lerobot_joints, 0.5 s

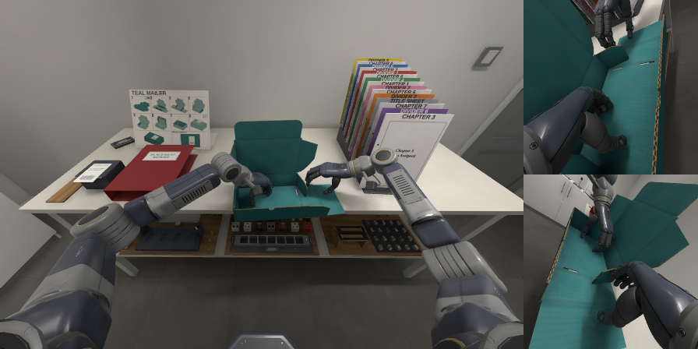R joints 44 65 -59 56 104 -78 -70, 598 -217 841, 11 30 -95, 32 89 32, 60, tips 15 9 124, 21 84 125, 4 84 125, -12 85 122, -28 87 109. L joints 25 71 -79 80 66 -60 6, 563 6 817, 0 -1 -100, -68 73 0, 60, tips 20 -9 124, 21 -84 125, 4 -83 125, -12 -85 121, -28 -87 109. Torso joints 460. Base. Head 0 41. Camera 114 -1 1330, 75 0 -66, 0 -100 0
{"right_j1.pos": 44.3, "right_j2.pos": 65.0, "right_j3.pos": -59.1, "right_j4.pos": 56.0, "right_j5.pos": 103.8, "right_j6.pos": -77.8, "right_j7.pos": -70.5, "right_grip.pos": 62, "right_thumb_x.pos": 14.7, "right_thumb_y.pos": 9.4, "right_thumb_z.pos": 124.1, "right_index_x.pos": 21.2, "right_index_y.pos": 84.4, "right_index_z.pos": 125.2, "right_middle_x.pos": 3.8, "right_middle_y.pos": 84.1, "right_middle_z.pos": 125.0, "right_ring_x.pos": -12.2, "right_ring_y.pos": 84.9, "right_ring_z.pos": 121.6, "right_little_x.pos": -27.8, "right_little_y.pos": 87.0, "right_little_z.pos": 109.3, "left_j1.pos": 24.8, "left_j2.pos": 70.9, "left_j3.pos": -78.6, "left_j4.pos": 80.0, "left_j5.pos": 65.9, "left_j6.pos": -60.2, "left_j7.pos": 5.6, "left_grip.pos": 62, "left_thumb_x.pos": 19.7, "left_thumb_y.pos": -8.8, "left_thumb_z.pos": 124.2, "left_index_x.pos": 21.1, "left_index_y.pos": -83.8, "left_index_z.pos": 124.9, "left_middle_x.pos": 3.9, "left_middle_y.pos": -82.7, "left_middle_z.pos": 124.6, "left_ring_x.pos": -12.3, "left_ring_y.pos": -84.6, "left_ring_z.pos": 121.4, "left_little_x.pos": -27.6, "left_little_y.pos": -87.0, "left_little_z.pos": 109.3, "t1.pos": 459.9, "forward.pos": 0.0, "left.pos": 0.0, "turn_left.pos": 0.0, "pan.pos": 0.2, "tilt.pos": 41.1}

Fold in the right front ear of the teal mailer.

{"right_j1.pos": 55.4, "right_j2.pos": 51.1, "right_j3.pos": -67.0, "right_j4.pos": 87.4, "right_j5.pos": 80.8, "right_j6.pos": -54.3, "right_j7.pos": -36.8, "right_grip.pos": 62, "right_thumb_x.pos": 14.6, "right_thumb_y.pos": 9.4, "right_thumb_z.pos": 124.1, "right_index_x.pos": 21.2, "right_index_y.pos": 84.3, "right_index_z.pos": 125.1, "right_middle_x.pos": 3.8, "right_middle_y.pos": 84.1, "right_middle_z.pos": 124.9, "right_ring_x.pos": -12.1, "right_ring_y.pos": 85.0, "right_ring_z.pos": 121.6, "right_little_x.pos": -28.3, "right_little_y.pos": 86.1, "right_little_z.pos": 109.1, "left_j1.pos": 25.5, "left_j2.pos": 69.4, "left_j3.pos": -79.6, "left_j4.pos": 79.3, "left_j5.pos": 65.3, "left_j6.pos": -59.0, "left_j7.pos": 4.4, "left_grip.pos": 62, "left_thumb_x.pos": 14.7, "left_thumb_y.pos": -9.4, "left_thumb_z.pos": 125.0, "left_index_x.pos": 21.0, "left_index_y.pos": -82.5, "left_index_z.pos": 125.2, "left_middle_x.pos": 3.8, "left_middle_y.pos": -82.8, "left_middle_z.pos": 124.7, "left_ring_x.pos": -12.3, "left_ring_y.pos": -84.8, "left_ring_z.pos": 121.4, "left_little_x.pos": -27.8, "left_little_y.pos": -87.1, "left_little_z.pos": 109.3, "t1.pos": 459.0, "forward.pos": 0.0, "left.pos": 0.1, "turn_left.pos": 0.0, "pan.pos": 0.2, "tilt.pos": 41.1}
